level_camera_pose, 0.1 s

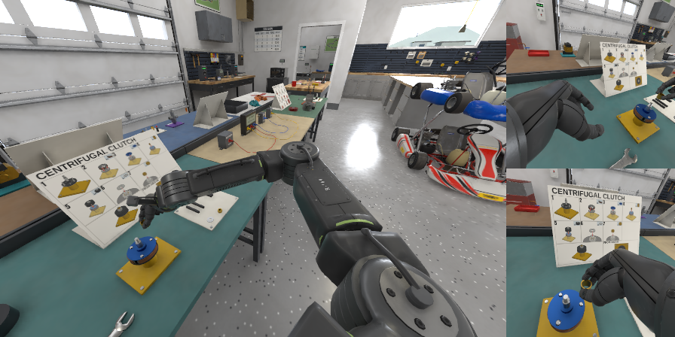R -306 387 319, -46 84 -28, -52 0 85, 12, tips 12 25 104, 20 50 106, 5 50 105, -8 34 52, -17 32 46. L -424 341 42, 41 67 62, 83 1 -55, 18, tips 13 -18 105, 12 -61 106, 5 -37 62, -8 -33 55, -18 -33 50. Base. Camera 544, 0 54 84, 100 0 0
R424597330454584472448500585012t500500500i500500500m500500500r500500500l500500500 L394585261541567562583501445018t500500500i500500500m500500500r500500500l500500500 B500500500

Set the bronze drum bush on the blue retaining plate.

R420598322456585471445500583000t502515495i499492497m500493497r500500501
